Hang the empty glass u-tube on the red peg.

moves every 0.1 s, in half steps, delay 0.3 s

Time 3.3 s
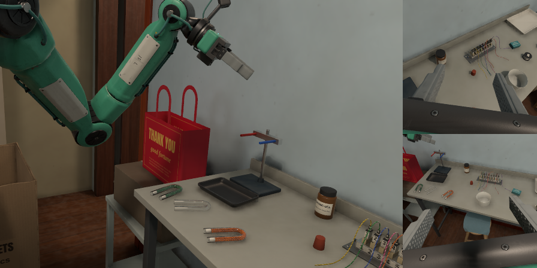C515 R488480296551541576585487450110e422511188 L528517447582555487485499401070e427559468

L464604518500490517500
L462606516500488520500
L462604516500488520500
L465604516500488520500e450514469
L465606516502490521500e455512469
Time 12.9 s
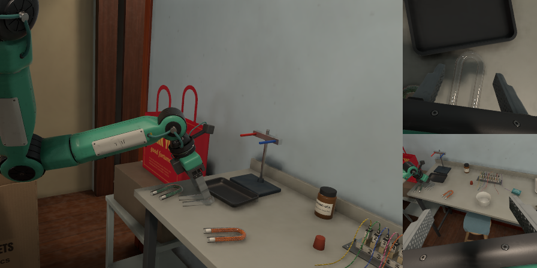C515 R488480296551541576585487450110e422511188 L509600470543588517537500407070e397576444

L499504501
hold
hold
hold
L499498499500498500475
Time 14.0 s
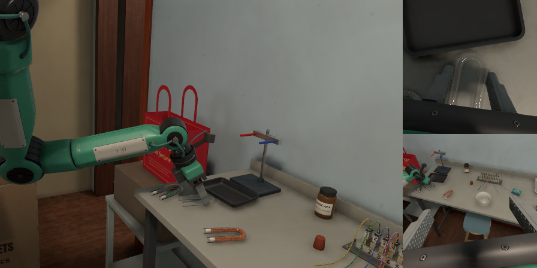C515 R488480296551541576585487450110e422511188 L510605470543588518538500407049e397577443

hold
hold
L497480500501500499506
L496460502e504498504
L499434510505504489500e499496507
L506416517509506479500
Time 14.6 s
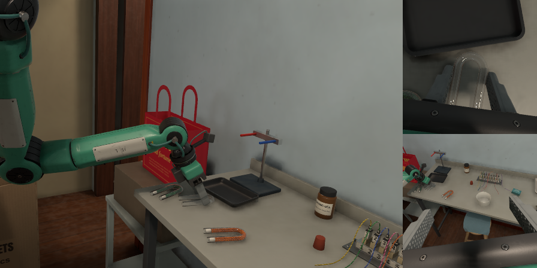C515 R488480296551541576585487450110e422511188 L510604470544588517538499407049e397577443

L510420524512506470500
L516434529513506466500
L518448531512504464500
L519454532512504464500
L519462532512502464500
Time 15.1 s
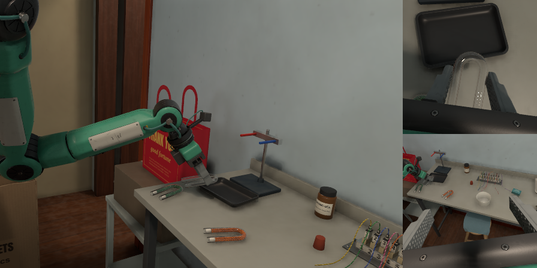C515 R488480296551541576585487450110e422511188 L511588473556581521534500406049e395576445

L518464534512502462500
L516468532512500462500
L518470531512498462500
L518474528510496463500
L516476529512496464500
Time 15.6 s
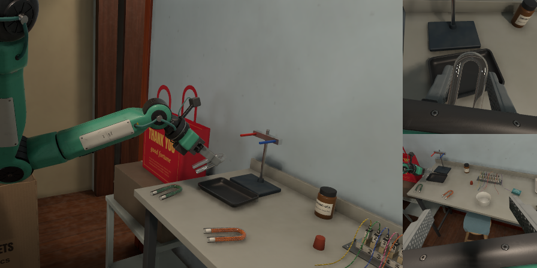C515 R488480296551541576585487450110e422511188 L517577481579556526531500405049e389577441

L516478529512494464500
L515480528510494463500
L515480525510492463500
L513482527512492464500e521512481
L515484525512490464500e524510487
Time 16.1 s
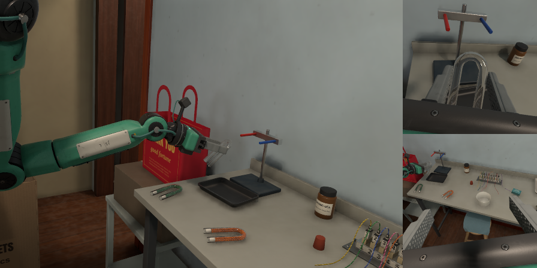C515 R488480296551541576585487450110e422511188 L522570489591525532534499406049e389579435

L513486524512488464500
L512486522512488467500
L510488521513488469500
L509490514512488473500e527502509
L506492508508490480500e524502506
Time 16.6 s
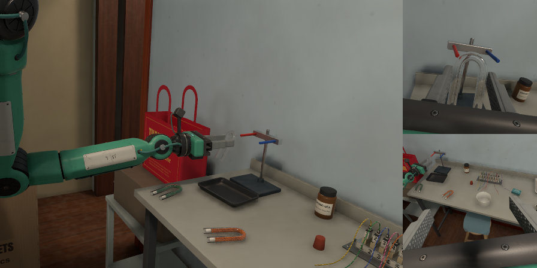C515 R488481296551541576585487450110e422511188 L526566497590488541541496409049e394581433

L503494506503494489500e516502501
hold
hold
hold
L506498508503500500500
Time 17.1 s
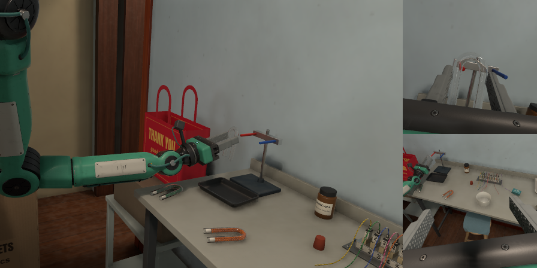C515 R488480296551541576585487450110e422511188 L529564500583469547548494412049e399581434

L517498519504502501500
L529498528506502503500
L535500533504500504500
L539502532504500504500
L538504530e542486532
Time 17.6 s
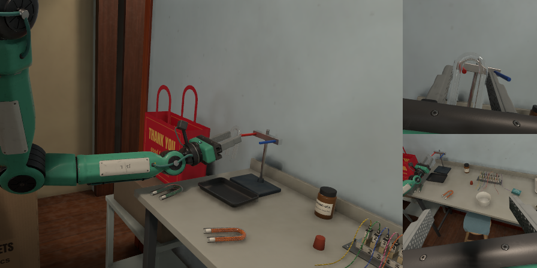C515 R488480296551541576585487450110e422511188 L531564502583468545547497412049e400580437

L529508522e534488522
L517512514501500501500e523492514
L506512506e513496507
L499508501e506500503
L499504499e503500500
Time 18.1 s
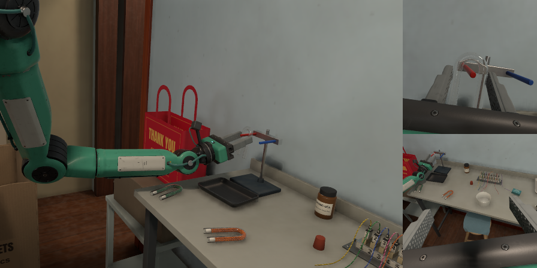C515 R488480296551541576585487450110e422511188 L541566510584469545547500412049e409577446

L499500499e503500500
Le503500500
hold
L497498500500500500535
hold
hold
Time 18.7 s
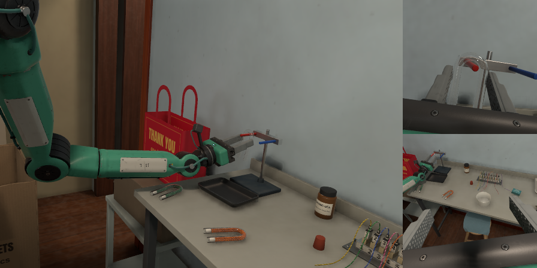C515 R488481296551541576585487450110e422511188 L541568510584469544547501412049e411576447

hold
L494498497
L484496490
L471492481
L454484467496500504500
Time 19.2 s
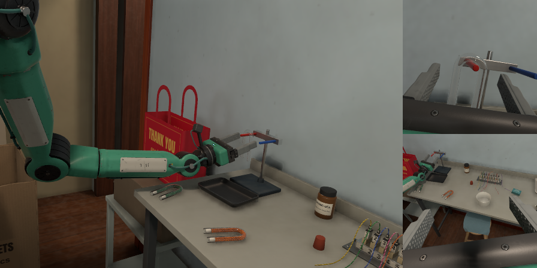C515 R488480296551541576585487450110e422511188 L541568510584469544547501412084e411576447

L441474458493500507500
L438466455490502513500
L441462458488502516500
L451464467488500516500
L465472475490500513500
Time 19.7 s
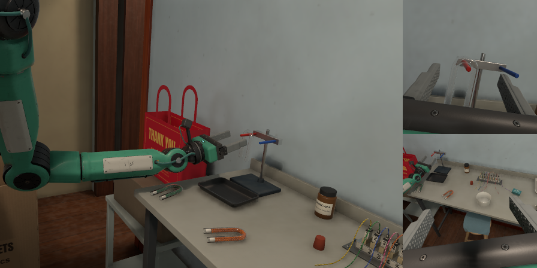C515 R487480296551541576585487450110e422511188 L530564502586476545547499412084e399581436

L483484489496500507500
hold
hold
hold
hold
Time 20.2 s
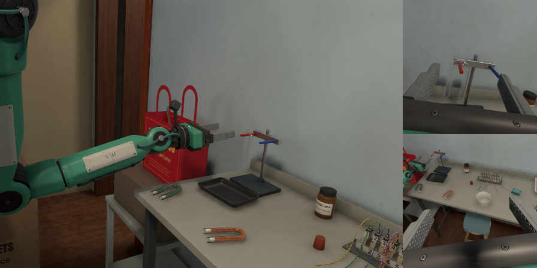C515 R488481296551541576585487450110e422511188 L522558496588488547547498412084e398586421

hold
hold
hold
L497498500
hold
hold
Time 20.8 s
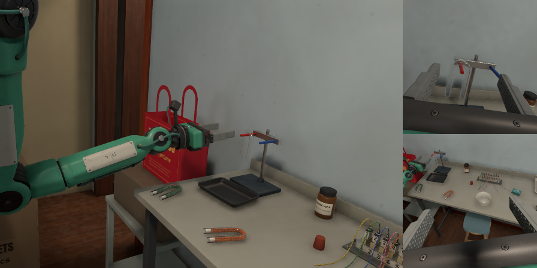C515 R488480296551541576585487450110e422511188 L522559497588488547547498412084e398586421

hold
hold
hold
hold
hold
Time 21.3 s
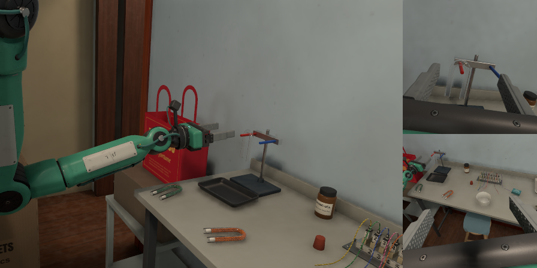C515 R488480296551541576585487450110e422511188 L522558497588488547547498412084e398586421

done
